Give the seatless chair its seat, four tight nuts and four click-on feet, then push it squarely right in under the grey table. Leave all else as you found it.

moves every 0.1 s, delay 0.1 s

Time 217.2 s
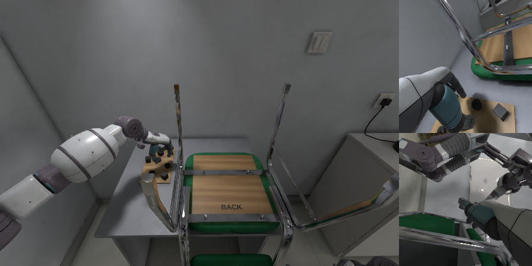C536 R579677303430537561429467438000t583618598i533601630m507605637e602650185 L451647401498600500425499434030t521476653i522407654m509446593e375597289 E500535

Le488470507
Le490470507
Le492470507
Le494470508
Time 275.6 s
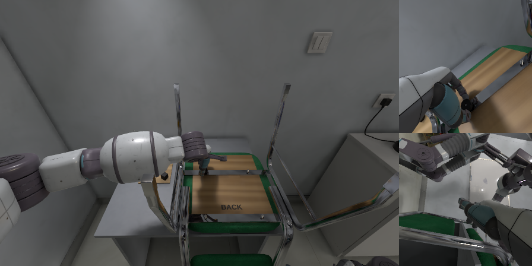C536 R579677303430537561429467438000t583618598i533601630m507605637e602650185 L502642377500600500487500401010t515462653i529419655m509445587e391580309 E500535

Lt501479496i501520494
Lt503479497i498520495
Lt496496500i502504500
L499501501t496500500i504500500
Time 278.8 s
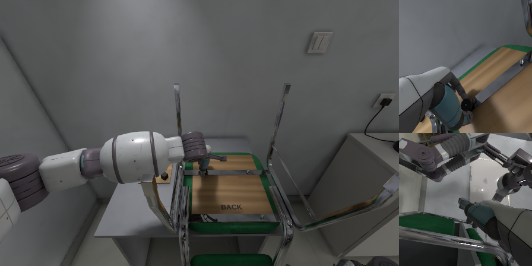C536 R579677303430537561429467438000t583618598i533601630m507605637e602650185 L502642377500600500487500401017t520467652i525415654m509445587e391580309 E500535

Lt498484496i502517496
Li503517495
Lt497484496i504517495
Lt497483496i505517495
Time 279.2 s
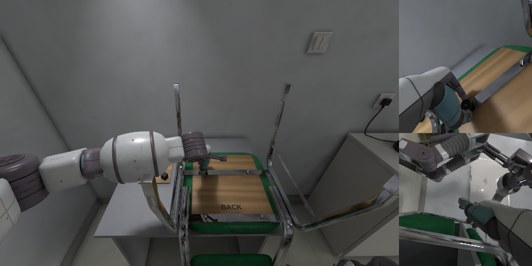C536 R579677303430537561429467438000t583618598i533601630m507605637e602650185 L502642377500600500487500401011t520463652i524419654m509445587e391580309 E500535

Lt497481496i505518495
Lt498480496i505519495
Lt499480497i504519495
Lt501479497i502519495
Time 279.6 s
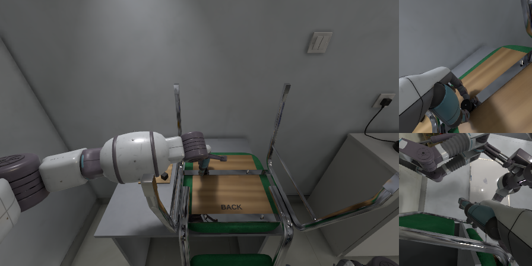C536 R579677303430537561429467438000t583618598i533601630m507605637e602650185 L502642377500600500487500401008t513461652i532421654m509445587e391580309 E500535

Li499519495
Lt495497499i503503499
Lt494500499i504500499
Lt494501499i503498499
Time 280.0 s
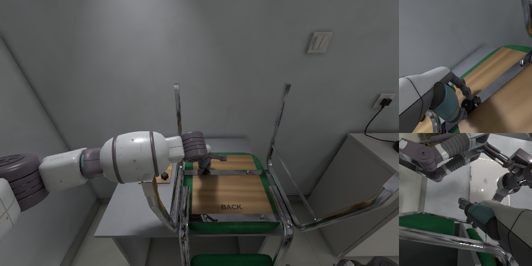C536 R579677303430537561429467438000t583618598i533601630m507605637e602650185 L502642377500600500488500401002t507457653i540425655m509445587e391580309 E500535

Lt501505500i499495500
Lt509509500i491492500
L500500500t516510500i485491500
Lt516507500i484494500
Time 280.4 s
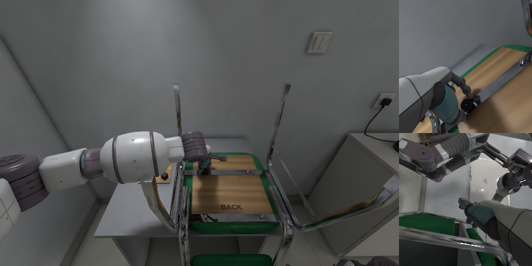C536 R579677303430537561429467438000t583618598i533601630m507605637e602650185 L502642377500600500487500401008t506461652i539420654m509445587e391580309 E500535

Lt511500500i491501500
Lt506490498i497511498
Lt503483497i501517497
Lt498484496i502517496
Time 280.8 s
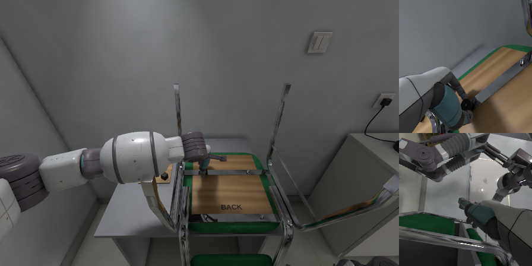C536 R579677303430537561429467438000t583618598i533601630m507605637e602650185 L502642377500600500487500401013t522465652i524418654m509445587e391580309 E500535

Lt498484496
Lt498484495i504517495
Lt497483496i505517495
Lt496482496i506518495
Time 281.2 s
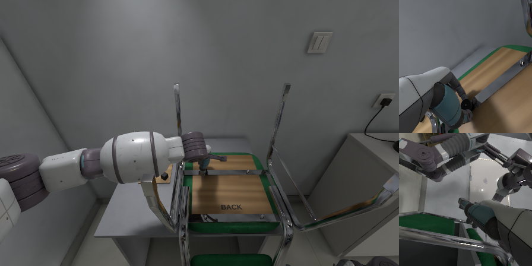C536 R579677303430537561429467438000t583618598i533601630m507605637e602650185 L502642377500600500487500401011t520463652i525419654m509445587e391580309 E500535

Lt495481496i505519495
Lt496480496i504519495
Lt497479496i502520495
Lt498478496i500520494
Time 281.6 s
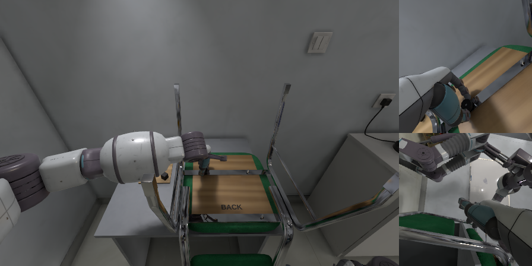C536 R579677303430537561429467438000t583618598i533601630m507605637e602650185 L502642377500600500488500401008t515461653i535422655m509445587e391580309 E500535

Lt501483497i499516495
Lt497488498i499510497
Lt491495498i502503499
Lt489498498i504500499
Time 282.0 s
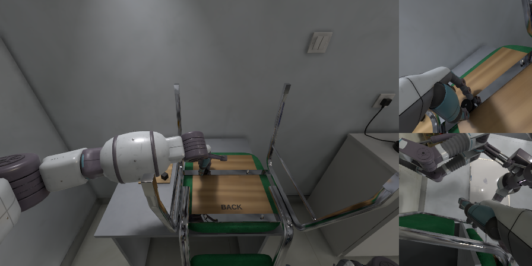C536 R579677303430537561429467438000t583618598i533601630m507605637e602650185 L502642377500600500488500401005t510460654i540425655m509445587e391580309 E500535

Lt495502498i500496499
Lt506507499i493492500
Lt515509500i486490501
Lt517508500i484493500
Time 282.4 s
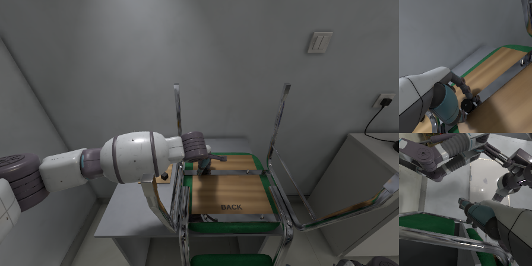C536 R579677303430537561429467438000t583618598i533601630m507605637e602650185 L502642377500600500487500401010t507462652i537419654m509445587e391580309 E500535

Lt498499500i501501500
Lt502501501i497500501m500501504
Lt504502501i496499501m500501506
Lt508502500i493500500
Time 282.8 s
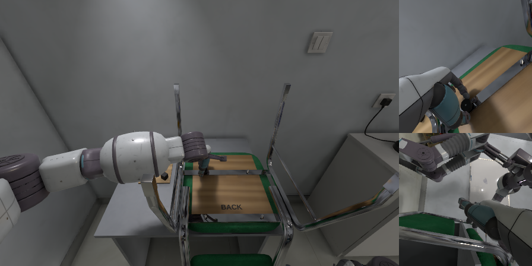C536 R579677303430537561429467438000t583618598i533601630m507605637e602650185 L502642377500600500487500401015t515466653i529415655m509445590e391580309 E500535

L500499501t504503500i496499500
L500498503i498499500
Le501495502
L500502501t500501500
